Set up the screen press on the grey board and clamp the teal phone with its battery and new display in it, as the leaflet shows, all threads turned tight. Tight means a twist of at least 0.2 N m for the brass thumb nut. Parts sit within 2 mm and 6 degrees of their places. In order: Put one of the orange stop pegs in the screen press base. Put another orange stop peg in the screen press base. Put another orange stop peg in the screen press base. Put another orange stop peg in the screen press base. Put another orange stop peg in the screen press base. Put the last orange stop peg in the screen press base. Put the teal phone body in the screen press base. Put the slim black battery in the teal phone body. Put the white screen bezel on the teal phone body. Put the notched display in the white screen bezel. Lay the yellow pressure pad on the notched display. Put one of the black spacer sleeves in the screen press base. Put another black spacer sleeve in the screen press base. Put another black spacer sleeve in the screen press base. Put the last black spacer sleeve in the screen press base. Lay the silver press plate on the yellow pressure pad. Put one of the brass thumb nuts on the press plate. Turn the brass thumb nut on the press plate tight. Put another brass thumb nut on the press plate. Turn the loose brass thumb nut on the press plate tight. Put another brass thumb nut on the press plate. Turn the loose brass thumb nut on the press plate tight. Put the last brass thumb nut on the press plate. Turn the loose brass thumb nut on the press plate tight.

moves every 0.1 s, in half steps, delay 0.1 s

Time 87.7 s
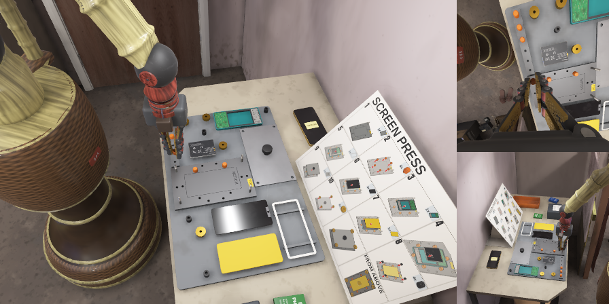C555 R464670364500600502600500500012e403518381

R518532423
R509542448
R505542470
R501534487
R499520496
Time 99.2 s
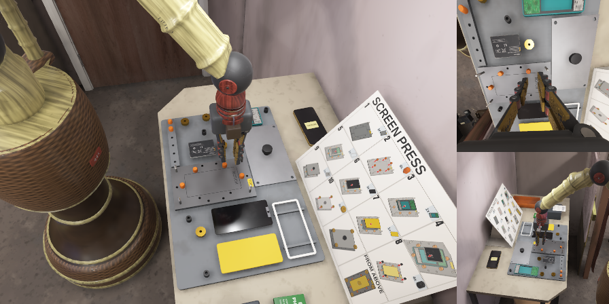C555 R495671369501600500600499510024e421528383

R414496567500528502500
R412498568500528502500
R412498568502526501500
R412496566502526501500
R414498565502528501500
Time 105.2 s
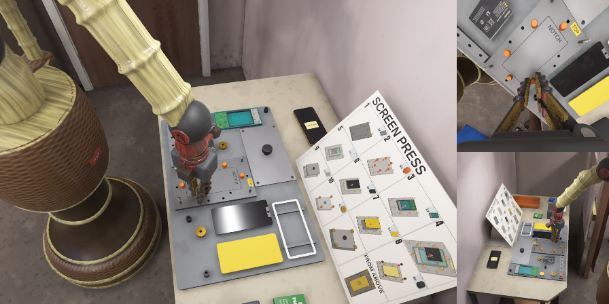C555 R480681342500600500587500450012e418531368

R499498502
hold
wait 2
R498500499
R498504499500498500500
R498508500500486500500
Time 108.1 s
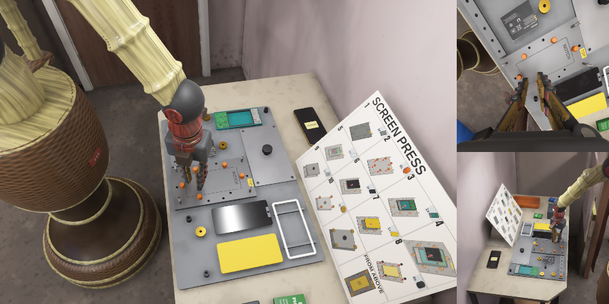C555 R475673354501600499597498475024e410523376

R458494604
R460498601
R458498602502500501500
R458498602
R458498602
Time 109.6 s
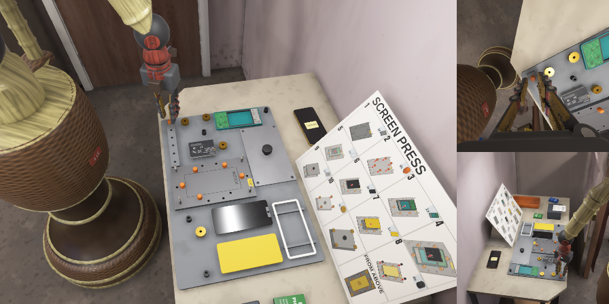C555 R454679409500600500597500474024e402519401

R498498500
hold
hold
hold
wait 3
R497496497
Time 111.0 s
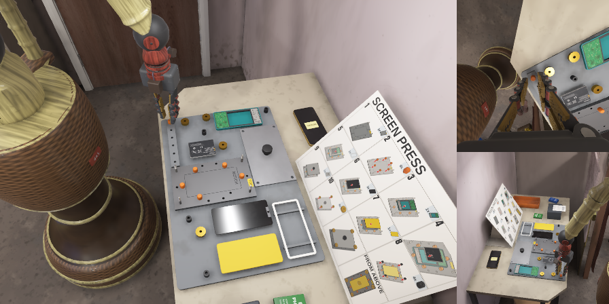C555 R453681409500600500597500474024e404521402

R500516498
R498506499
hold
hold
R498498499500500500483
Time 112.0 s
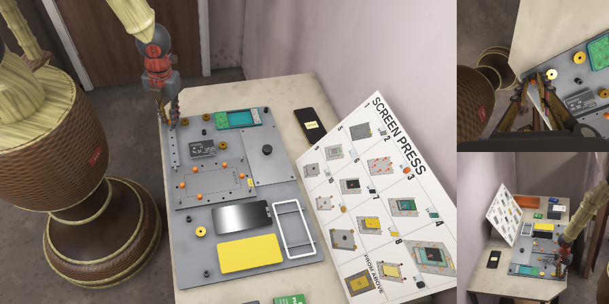C555 R454685409500600500597500474016e406523402

hold
hold
hold
hold
R498474499
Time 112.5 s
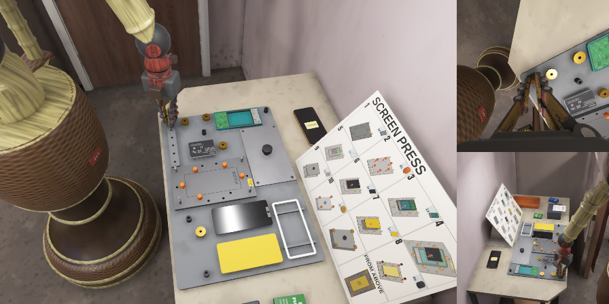C555 R454685409500600500597500474012e406523402

R502452493
R524452465
R547468432
R562484412
R569492406
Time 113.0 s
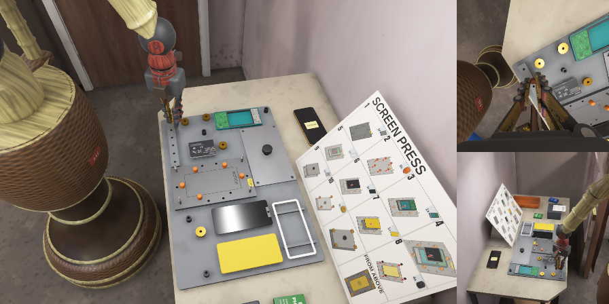C555 R462676397500600501597500474012e405520395

R567498407
R565498407
R565496407
R567496407
R569498406
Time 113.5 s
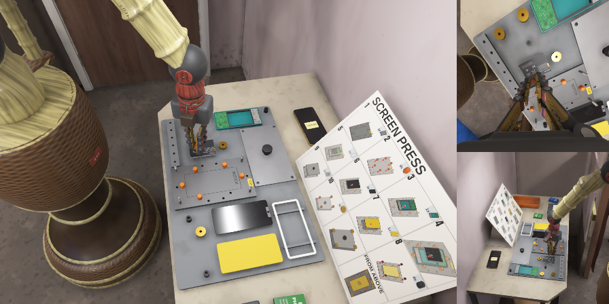C555 R480676373500600501597501474012e415526384

R567498407
R564500409
R559502415
R548510430
R538514447
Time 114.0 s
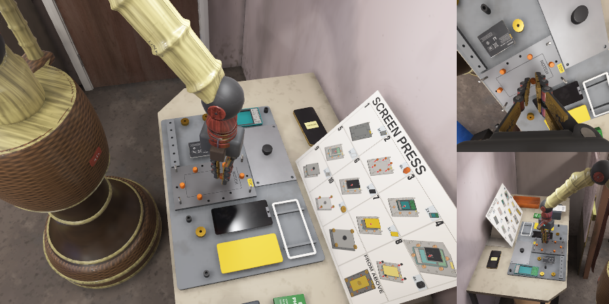C555 R497677351500600501597501474012e425534373

R521518468
R509514485
R501508496
hold
hold
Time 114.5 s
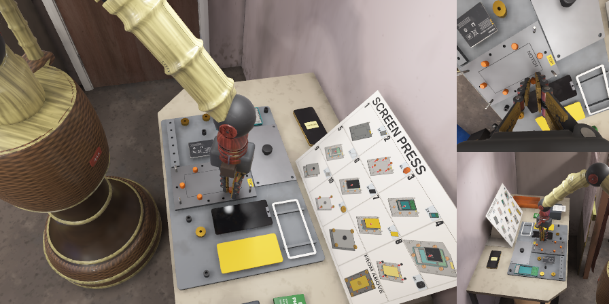C555 R500681346500600500597500474012e429538370

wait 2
R498500500
R498504500500498500500
R498508500500486500500
R498508499500472498500
R498508499500466498500
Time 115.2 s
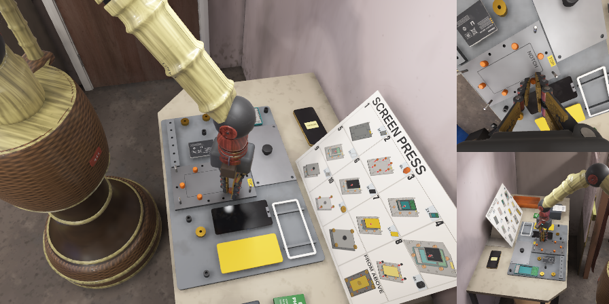C555 R500683346500600500598500481012e429539370

R498510499500468500500
R498506499500480500500
R498502499500492500500
hold
hold
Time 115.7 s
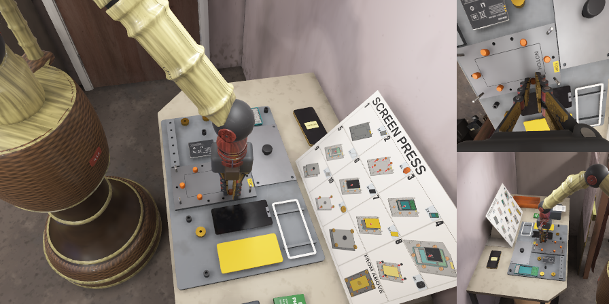C555 R500684346500600500600500500012e430540370

R498500499500500500510
R498500499500500500509
hold
hold
hold
hold
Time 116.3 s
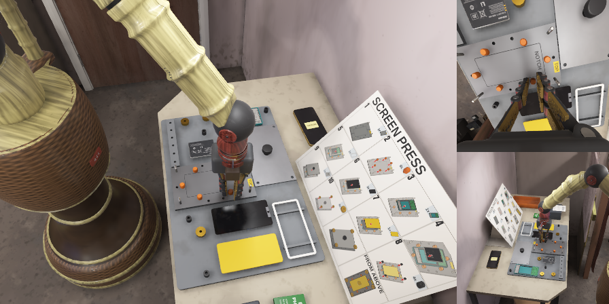C555 R500685346500600500600500500021e430540370

hold
hold
R498476500
R498452500500498500500
R500422508500488498500
R500412523500476500537
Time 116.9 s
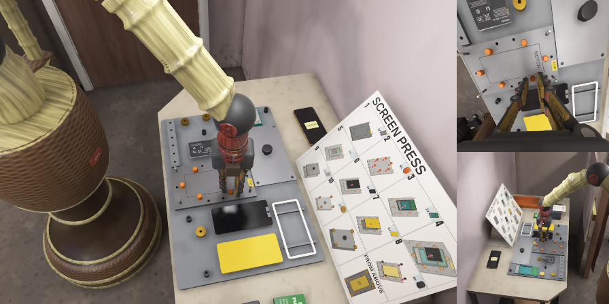C555 R500676347501600500600499504021e426535371

R506426554500462500500
R508454587500450502500
R508480605500444502500
R511490609500444500500
R511496609500446500500
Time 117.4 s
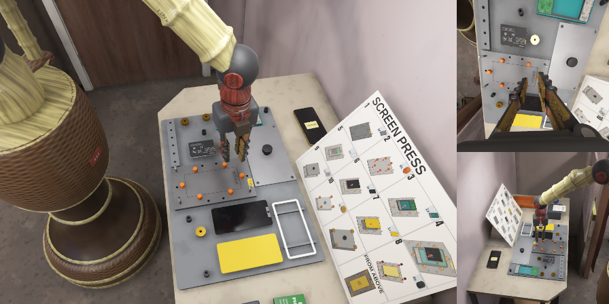C555 R503665368501600499589500545032e422529383

R509496607502446500500
R509496607502444501500
R509498607502444500500
R509502607502446500500
R508508603502446500500
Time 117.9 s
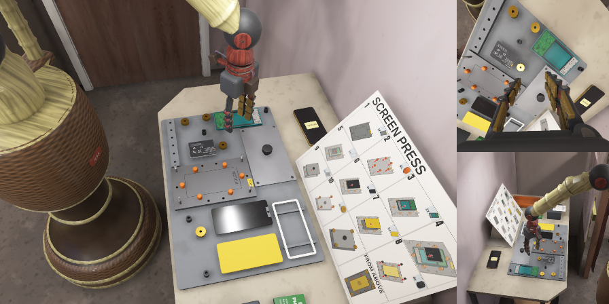C555 R505666397500600499556500583058e424529396

R507528591502444500500
R506546573502444500500
R503556545502446500500
R502550522502446500500
R500536506502446500500
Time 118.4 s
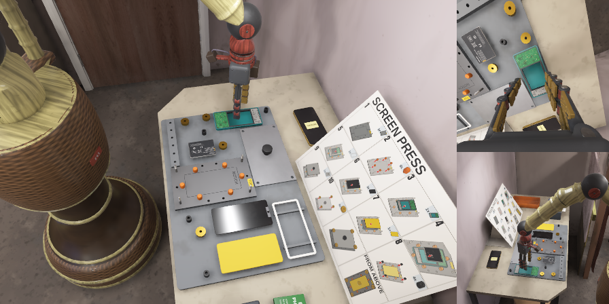C555 R507677414500600500509500600058e430536404

R496520501502450500500
R496508499501468498500
Re517502504
hold
hold
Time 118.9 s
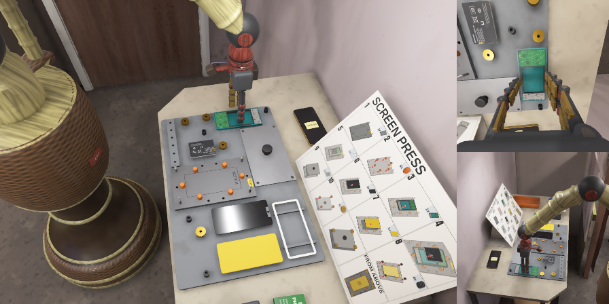C555 R507681414501600500485500599058e432537405

R500496498500500500500
R498496499
hold
hold
R498510499
R498522499
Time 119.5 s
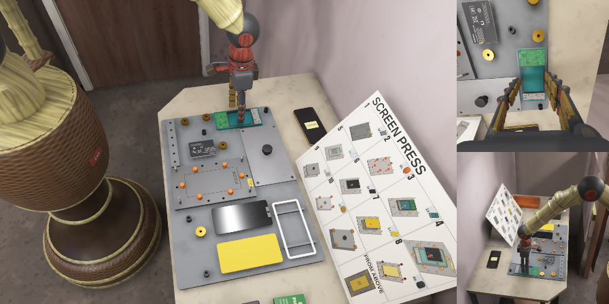C555 R507681414501600500485500599058e433538405

R498526499
R498516500
R497504503
R496500507
R495500512
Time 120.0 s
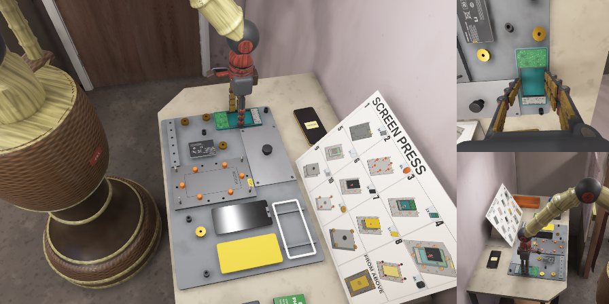C555 R507685415501600500485500599058e434540405

R494500516
R494498510
R495492503500500500521
R498486499
R500482498
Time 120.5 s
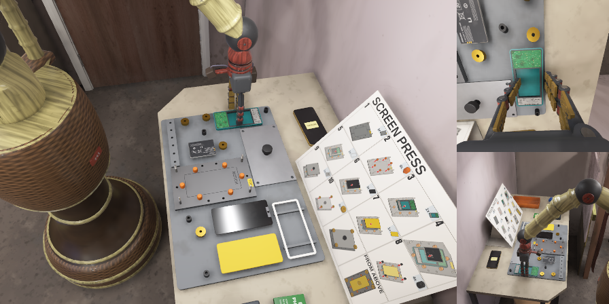C555 R507685417500600500485501599058e434540407

R497486497
hold
R498496499
hold
hold
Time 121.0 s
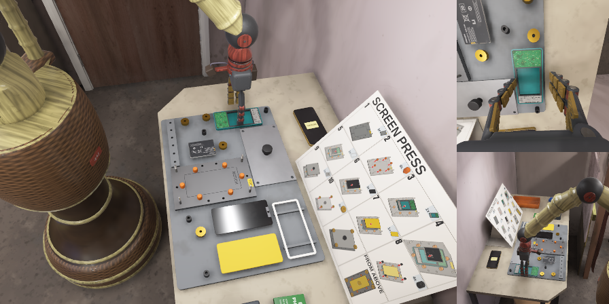C555 R507683417501600500485500599079e433539406

hold
R496506499
R496516501
R496518501
R498510499
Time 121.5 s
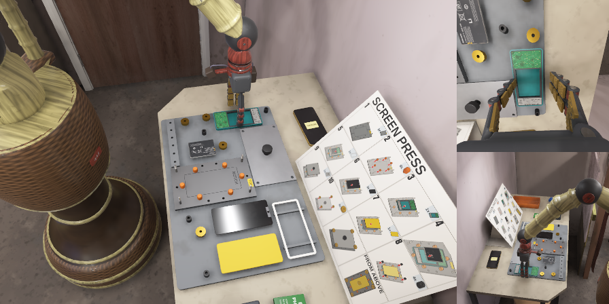C555 R506686417500600500485500599080e434541407

R498504499502500500500
hold
hold
R498504499502500500484
hold
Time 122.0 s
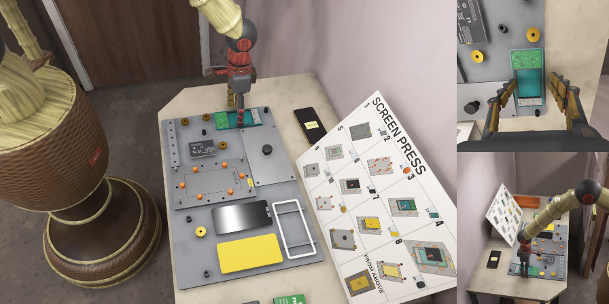C555 R506686417501600499485501599080e435541407

hold
hold
hold
hold
hold
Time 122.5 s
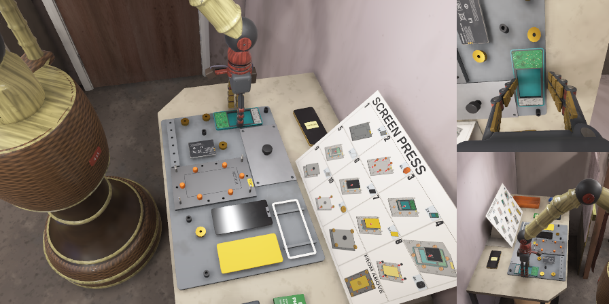C555 R507686416501600498485502599067e434541407

hold
R495508505
hold
hold
hold
R495498503504500501513
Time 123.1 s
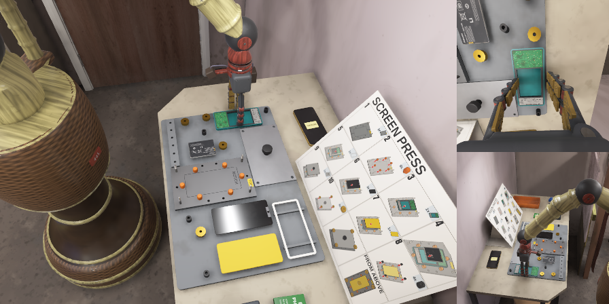C555 R507686417501600498485502599066e434541407

R494488500
R487484491
R481484482
R479492481
R482500486
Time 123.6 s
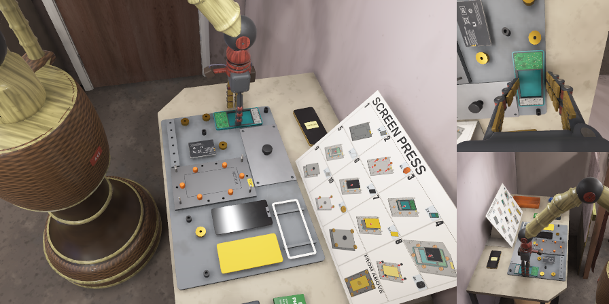C555 R504684415500600500485500599070e432538405

R492506494
R496512499
R498512499
R498508500
R495502505
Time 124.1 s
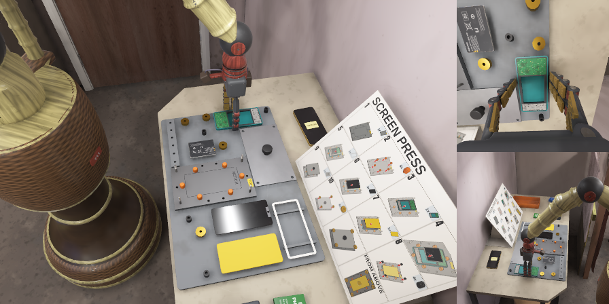C555 R503687414500600500485500599079e433539405

R493498514
R494496516
R496496516
R498498507
R500498498
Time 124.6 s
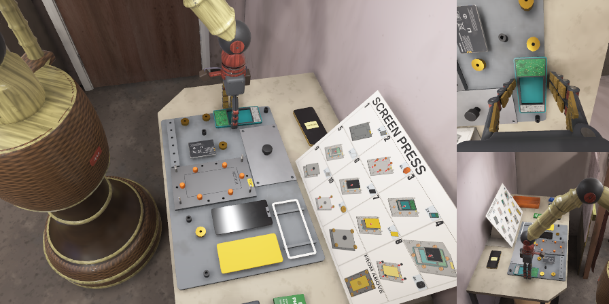C555 R502687417500600500485500599080e433539407

hold
R499496496
hold
hold
hold
R510496499
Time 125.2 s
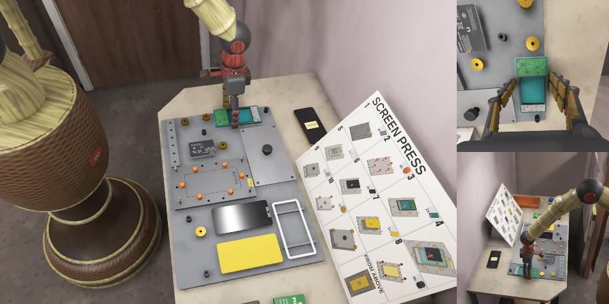C555 R502688417500600500485500599079e433540406

R519494501
R521494501500502500500
R513496501
R506496500502502500500
hold
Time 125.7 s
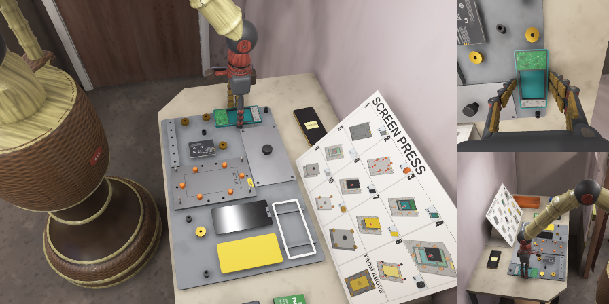C555 R507687417500600500486500599079e435541407

hold
R497496497500500500485
hold
R498496499
hold
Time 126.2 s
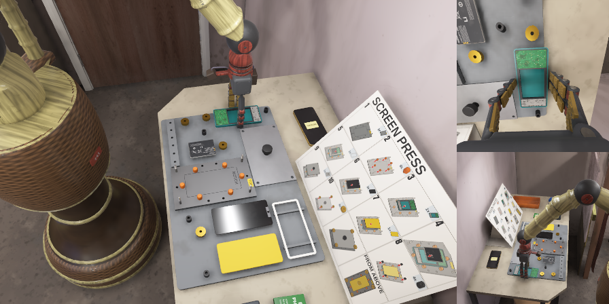C555 R507687417500600501487499599077e435541406

hold
hold
hold
hold
R498474499500500500490
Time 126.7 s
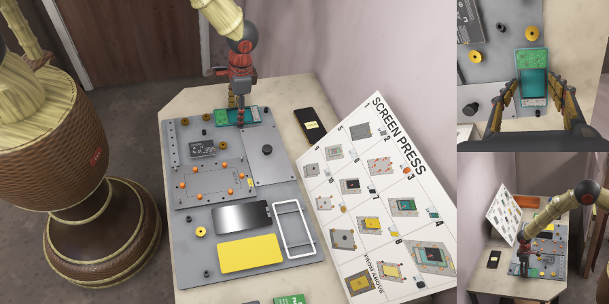C555 R507687417500600500487500599071e435541406

R498452499500504500500
R497438495500522498500
R493444489500542500500
R493452479500554500500
R491458471500556502500
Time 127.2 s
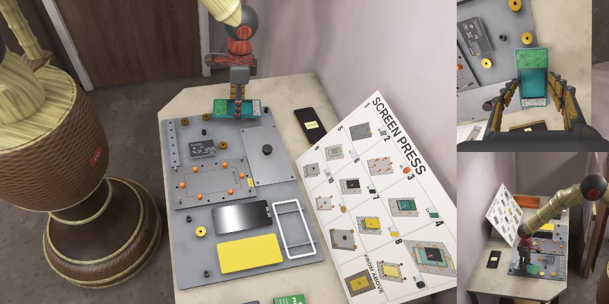C555 R506675415501600500513500599071e429534405

R489466464500556500500
R485474456500556500500
R482484453500556500500
R482488453500556500500
R484492453500556500500
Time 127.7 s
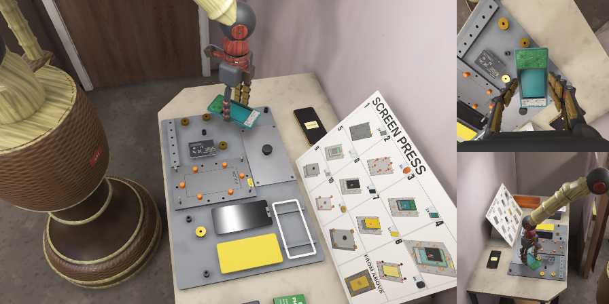C555 R503670404501600500560499580071e425529399

R483494451500556500500
R483496451500554502500
R483496451500554502500
R483496451498556500500
R481496451498556500500
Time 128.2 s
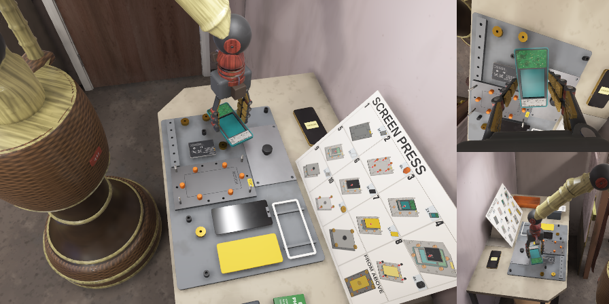C555 R499670391500600501592500539071e422528393

R482496453500556500500
R484496453500556500500
R483496451500554500500
R483496451498554500500
R482496453498556500500
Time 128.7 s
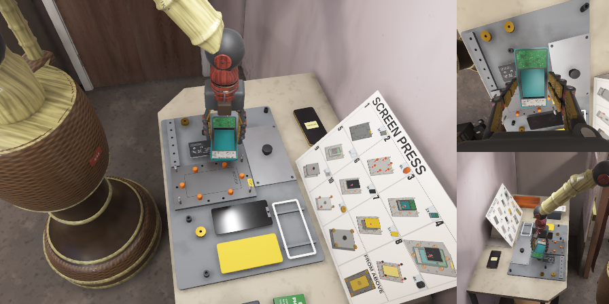C555 R495670379500600501599500489071e420527387

R484496453500556500500
R483496451500556500500
R483498451500554500500
R483500451498554500500
R484504453498556500500
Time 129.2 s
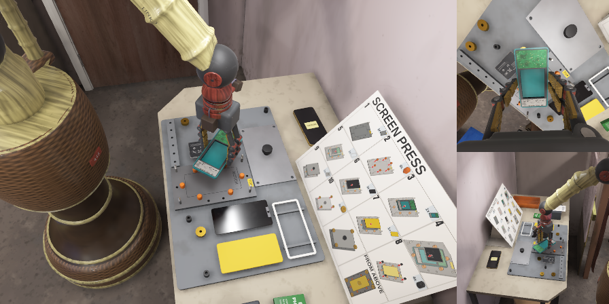C555 R491670366500600500581500442071e418526381

R484510454500556500500
R485518458500556498500
R487526464500556498500
R489532472498554500500
R494528483500554500500
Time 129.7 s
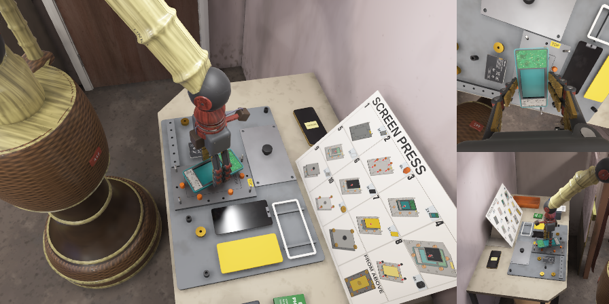C555 R488676356500600500541500409071e420529376

R496520493500552500500
R498508499500534498500
hold
hold
hold
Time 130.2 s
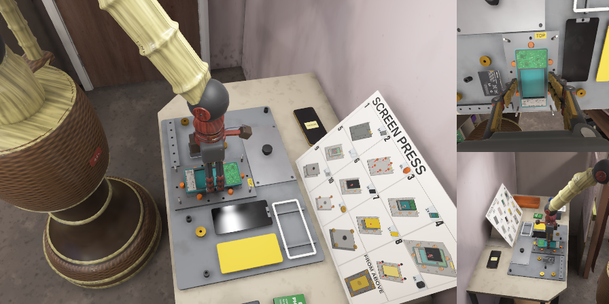C555 R488679355501600500518500402071e421531375

hold
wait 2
R498502499
R498508499
R496510499500500502500
R498508499
